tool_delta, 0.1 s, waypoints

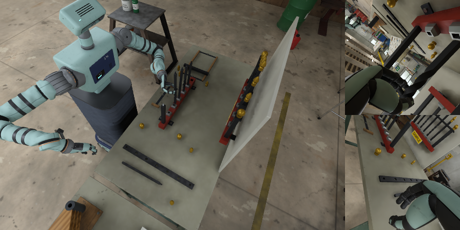R -385 873 335, 0 100 0, 99 0 11, 24, tips 13 21 105, 20 58 106, 5 57 105. L 43 815 704, 88 0 -48, 48 -8 88, 10, tips 13 -27 104, 20 -50 105, 5 -50 105. Base. Camera 1015, 3 84 54, 100 -4 0

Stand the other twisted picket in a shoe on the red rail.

R500500500500499499501t501500500i500500500 L505499500501501495490t500486495i498507497m500507497 B500500500
